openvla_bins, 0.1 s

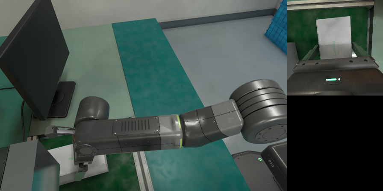R -211 201 617, -39 68 62, -28 -73 62, 110. Camera 1411, 0 -65 -76

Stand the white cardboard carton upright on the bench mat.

126 131 131 128 128 128 206
